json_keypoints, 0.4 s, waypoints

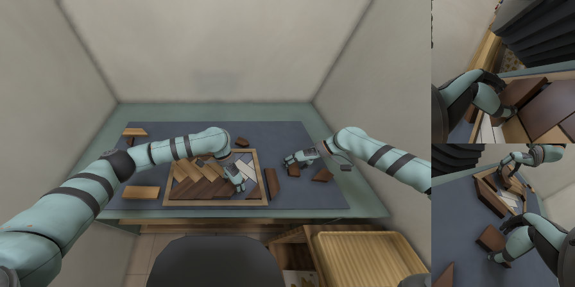R 434 -336 40, 0 0 -100, 15 99 0, 51, tips 13 7 105, 20 71 105, 5 71 105. L 344 -63 53, 0 1 -100, 70 71 1, 39, tips 13 -12 105, 20 -64 106, 5 -63 105. Base. Head 0 45. Camera 125 -2 572, 63 0 -77, 0 -100 0
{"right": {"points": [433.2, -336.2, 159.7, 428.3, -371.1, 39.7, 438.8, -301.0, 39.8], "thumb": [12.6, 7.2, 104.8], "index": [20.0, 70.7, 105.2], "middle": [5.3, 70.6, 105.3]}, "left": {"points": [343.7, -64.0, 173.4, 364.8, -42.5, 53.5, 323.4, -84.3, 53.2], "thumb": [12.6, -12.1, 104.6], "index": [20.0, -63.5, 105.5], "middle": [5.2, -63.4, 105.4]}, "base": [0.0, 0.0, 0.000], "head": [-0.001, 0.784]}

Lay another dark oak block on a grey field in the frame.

{"right": {"points": [433.1, -335.7, 152.6, 429.2, -364.9, 32.6, 438.0, -306.2, 32.7], "thumb": [12.6, 12.3, 104.8], "index": [20.0, 63.1, 105.2], "middle": [5.3, 63.0, 105.3]}, "left": {"points": [342.9, -60.6, 164.4, 358.9, -44.2, 44.6, 327.7, -75.7, 44.3], "thumb": [14.3, -35.1, 99.6], "index": [19.0, -52.2, 103.5], "middle": [4.5, -51.1, 102.4]}, "base": [0.0, -0.1, 0.000]}
